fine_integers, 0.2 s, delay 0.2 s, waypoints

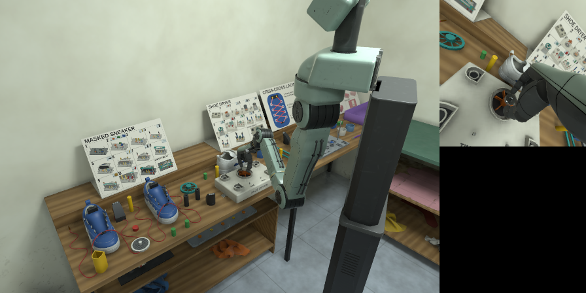R 472 -352 99, -2 -1 -100, 89 -46 -1, 22, tips 20 27 148, 20 84 150, 8 53 89, -13 48 80. Base. Camera -89 890 952, 44 -76 -47, -87 -49 -1
47158,-35243,9948,-26820,-16292,255,2208,1962,2737,14824,1981,8444,14997,796,5266,8931,-1335,4850,7978,0,0,0

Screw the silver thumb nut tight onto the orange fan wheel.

47069,-35044,9938,-26256,-17209,268,1449,1962,3136,14824,2040,7674,15004,752,5217,8939,-1390,4808,7992,-4,0,-6
